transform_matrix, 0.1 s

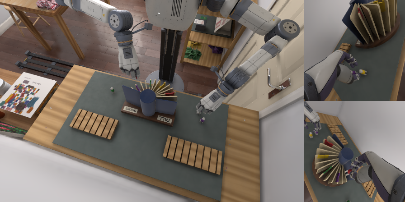R 533 -64 1128, 0 0 -100, 88 47 0, 4, tips 15 36 123, 24 56 125, 6 56 125, -10 43 56, -22 42 51. L 532 292 964, 0 1 -100, -77 64 0, 25, tips 15 -27 125, 23 -67 126, 7 -67 125, -10 -40 66, -21 -39 60. Base. Camera 910 128 1678, -43 -13 -89, -27 96 -1
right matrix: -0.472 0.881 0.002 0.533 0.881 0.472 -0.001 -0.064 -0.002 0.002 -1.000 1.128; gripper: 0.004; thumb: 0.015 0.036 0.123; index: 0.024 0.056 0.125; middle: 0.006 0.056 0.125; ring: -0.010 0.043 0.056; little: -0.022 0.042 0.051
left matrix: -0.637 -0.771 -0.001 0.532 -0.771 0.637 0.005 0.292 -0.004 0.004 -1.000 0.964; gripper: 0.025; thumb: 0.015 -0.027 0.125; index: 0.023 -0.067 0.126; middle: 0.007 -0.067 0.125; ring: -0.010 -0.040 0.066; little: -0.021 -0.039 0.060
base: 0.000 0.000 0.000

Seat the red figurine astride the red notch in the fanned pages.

right matrix: -0.311 0.950 0.003 0.534 0.950 0.311 -0.002 -0.020 -0.003 0.002 -1.000 1.137; gripper: 0.000; thumb: 0.015 0.040 0.122; index: 0.023 0.052 0.123; middle: 0.005 0.052 0.123; ring: -0.010 0.043 0.055; little: -0.021 0.042 0.051
left matrix: -0.637 -0.771 0.000 0.532 -0.771 0.637 0.005 0.292 -0.004 0.003 -1.000 0.964; thumb: 0.015 -0.026 0.125
